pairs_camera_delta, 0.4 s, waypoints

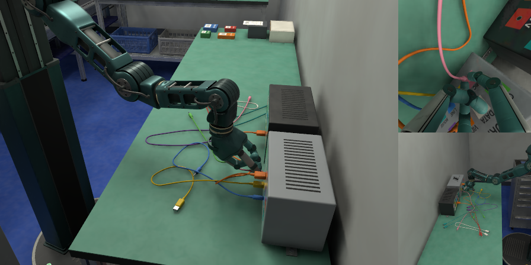R 149 102 896, 64 66 39, 76 -50 -41, 19, tips 0 29 105, 13 8 155, -8 5 153. Base. Camera 1488, -1 -83 -56

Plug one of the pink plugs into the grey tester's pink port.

position x=+5 y=-1 z=+1 rotation rx=+0.0 ry=-0.1 rz=-0.4 grip=+17 thumb thumb_x=+0 thumb_y=+0 thumb_z=-1 index index_x=+9 index_y=+5 index_z=+0 middle middle_x=-13 middle_y=+8 middle_z=-3 | base forward=+0 left=+0 turn_left=+0.0
